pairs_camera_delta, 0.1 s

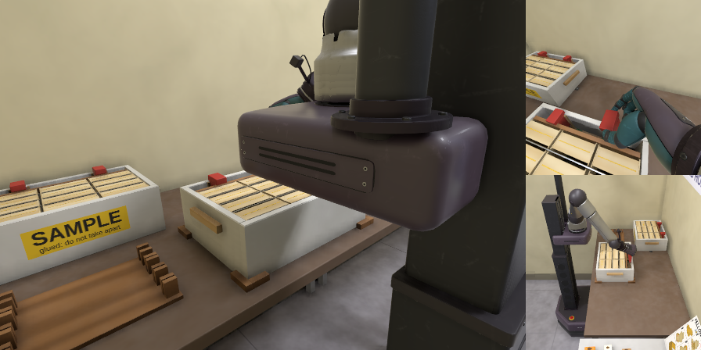R 18 -110 834, -41 91 -7, -62 -21 76, 24, tips 14 20 124, 14 72 125, 7 45 63, -10 42 56, -22 42 51. Base. Camera 1145, -5 -95 -31

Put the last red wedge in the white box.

position x=-1 y=+6 z=+2 rotation rx=+0.2 ry=+0.0 rz=-0.2 grip=-15 thumb thumb_x=+2 thumb_y=+20 thumb_z=-4 index index_x=+3 index_y=-21 index_z=-5 middle middle_x=+0 middle_y=+0 middle_z=+0 ring ring_x=+0 ring_y=+0 ring_z=+0 little little_x=+0 little_y=+0 little_z=+0 | base forward=+0 left=+0 turn_left=+0.0
